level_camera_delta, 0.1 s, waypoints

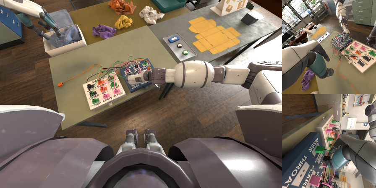R -75 608 385, -34 61 72, -91 -1 -42, 8, tips 21 39 153, 23 79 155, 9 56 79. L -462 343 461, -1 100 0, -96 -1 -26, 19, tips 21 -31 153, 22 -86 155, 9 -55 93. Base. Head 0 69. Camera 696, 0 93 36, 100 0 0

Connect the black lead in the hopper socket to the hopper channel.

R500504500500500500492t501509498i502491498m500500500 L500500500500500500501t500501501i500500500m499500499 B500500500 E500498
